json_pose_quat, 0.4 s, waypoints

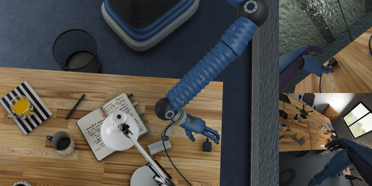R 628 85 1368, 0 0 -100, 100 0 0, 116, tips 15 -27 139, 23 111 142, 6 111 142, -11 111 137. L 527 935 840, 3 24 -97, 66 -73 -16, 84, tips 14 -32 147, 24 -131 134, 6 -130 141, -9 -26 104. Camera 927 1189 2709, -18 -28 -94, -77 64 -5
{"right": {"position": [0.628, 0.085, 1.368], "rotation": [0.000, 0.707, 0.707, -0.001], "gripper": 0.116, "thumb": [0.015, -0.027, 0.139], "index": [0.023, 0.111, 0.142], "middle": [0.006, 0.111, 0.142], "ring": [-0.011, 0.111, 0.137]}, "left": {"position": [0.527, 0.935, 0.840], "rotation": [0.107, -0.929, -0.350, -0.058], "gripper": 0.084, "thumb": [0.014, -0.032, 0.147], "index": [0.024, -0.131, 0.134], "middle": [0.006, -0.130, 0.141], "ring": [-0.009, -0.026, 0.104]}}

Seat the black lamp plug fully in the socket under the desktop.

{"left": {"position": [0.531, 0.943, 0.800], "rotation": [0.096, -0.924, -0.368, -0.033], "gripper": 0.077, "thumb": [0.016, -0.041, 0.146], "ring": [-0.008, -0.017, 0.084]}}
